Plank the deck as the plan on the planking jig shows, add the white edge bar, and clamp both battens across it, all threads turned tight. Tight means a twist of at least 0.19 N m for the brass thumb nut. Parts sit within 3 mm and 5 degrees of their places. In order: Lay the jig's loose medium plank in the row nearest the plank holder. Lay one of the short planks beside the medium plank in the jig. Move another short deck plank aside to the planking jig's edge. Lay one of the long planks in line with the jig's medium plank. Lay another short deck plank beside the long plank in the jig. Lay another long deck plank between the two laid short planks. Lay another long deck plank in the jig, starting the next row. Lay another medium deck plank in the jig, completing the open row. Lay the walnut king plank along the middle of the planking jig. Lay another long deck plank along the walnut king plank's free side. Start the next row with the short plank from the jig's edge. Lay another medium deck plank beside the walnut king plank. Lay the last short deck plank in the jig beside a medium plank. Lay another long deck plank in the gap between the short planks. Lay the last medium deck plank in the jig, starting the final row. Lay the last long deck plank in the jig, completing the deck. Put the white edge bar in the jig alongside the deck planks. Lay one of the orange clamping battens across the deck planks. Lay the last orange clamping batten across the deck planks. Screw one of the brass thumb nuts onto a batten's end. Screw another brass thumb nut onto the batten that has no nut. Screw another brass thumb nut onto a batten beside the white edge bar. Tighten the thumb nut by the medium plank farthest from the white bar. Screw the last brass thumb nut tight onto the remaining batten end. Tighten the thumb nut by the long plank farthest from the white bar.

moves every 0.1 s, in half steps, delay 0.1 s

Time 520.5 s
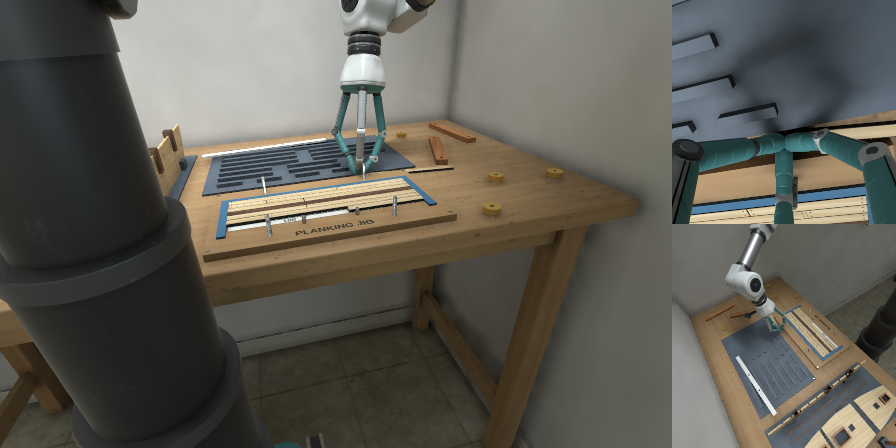C529 R507558407492596474585493447000t500495699i504504700m494503699e572452370

R490476497
R492470497
R496474497
hold
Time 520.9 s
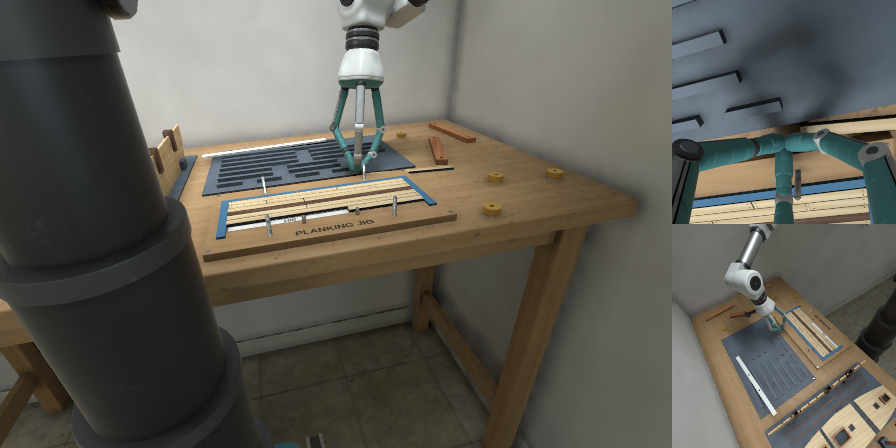C529 R506555407492596474585493447000t500495699i504504700m494503699e572451370

R498494498
hold
hold
R506482501500494500500t500502499i497498498m504498498
R515470506502482498500t500495500i504502499m498501499
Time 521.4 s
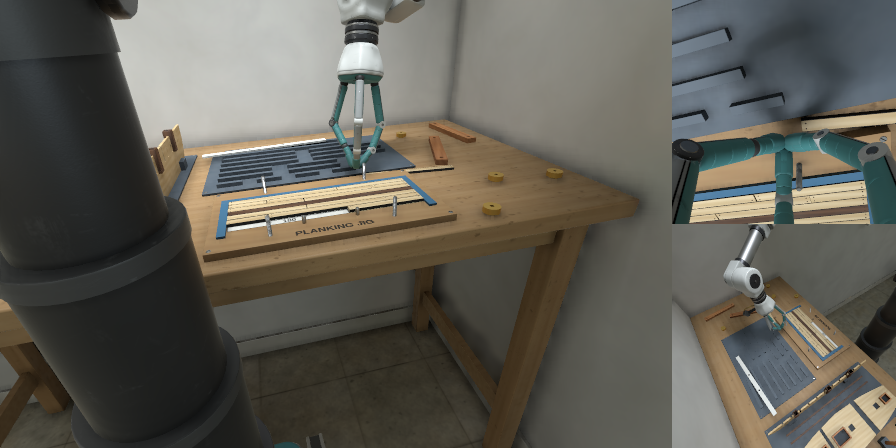C529 R505554407492596474585493448000t500495699i504504700m494503699e573450370

R533470507506456499500t500487500i511506500m491505500
R546482504510430499500t500485501i513508501m489506501
R550490503510414499500i509505501m492505501
R548494501512406500500t500497500
